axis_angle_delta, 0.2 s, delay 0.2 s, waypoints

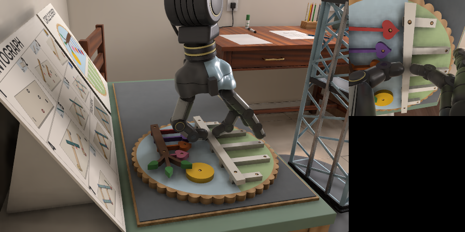R 615 321 801, -18 1 -98, -98 8 18, 9, tips 0 -17 158, 30 99 175, 0 15 160, -30 99 175. Camera 882 869 1123, -29 -86 -42, -95 31 2

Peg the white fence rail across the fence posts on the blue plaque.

position: 0.0 0.0 0.0; rotation: -1.00 0.07 0.00 0.7; gripper: 1.3; thumb: 0.0 -0.2 0.0; index: 0.0 0.3 -0.2; middle: 0.0 0.2 0.0; ring: 0.0 0.3 -0.2
